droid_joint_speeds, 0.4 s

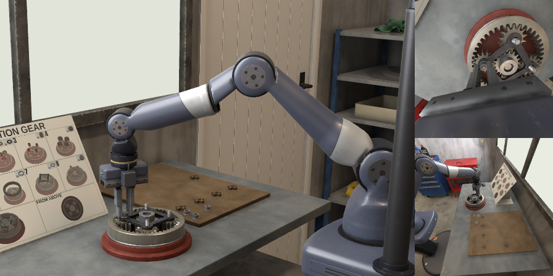R joints -33 60 48 0 72 58, 574 332 86, 0 0 -100, -42 -91 0, 16. Torso joints 542. Base. Camera -532 1414 673, 60 -76 -25, -78 -62 2

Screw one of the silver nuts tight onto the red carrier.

[0.00, 0.00, 0.00, 0.00, 0.00, 2.18, 1.00, 0.000, 0.000, 0.000, 0.000]
